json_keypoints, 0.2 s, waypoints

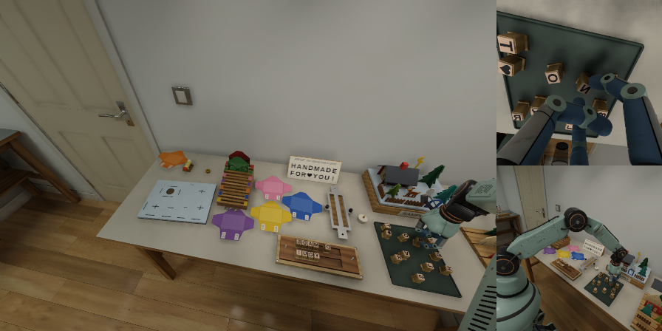R 485 -341 53, 0 0 -100, -31 -95 0, 34, tips 0 29 102, 20 11 147, -20 11 147. Base. Head 11 44. Camera 52 226 737, 70 14 -70, 19 -98 0
{"arm": {"points": [484.3, -340.9, 173.2, 493.3, -315.8, 53.2, 476.5, -366.6, 53.2], "thumb": [0.0, 28.9, 101.8], "index": [19.8, 11.4, 146.9], "middle": [-19.8, 10.9, 147.2]}, "base": [0.0, 0.0, 0.000], "head": [0.191, 0.776]}

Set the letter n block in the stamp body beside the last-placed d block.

{"arm": {"points": [484.2, -340.8, 163.2, 493.3, -315.6, 43.2, 476.4, -366.7, 43.2], "thumb": [0.0, 28.8, 101.8], "index": [20.2, 11.0, 146.9], "middle": [-19.7, 10.5, 147.1]}, "base": [-0.2, -0.1, 0.000]}
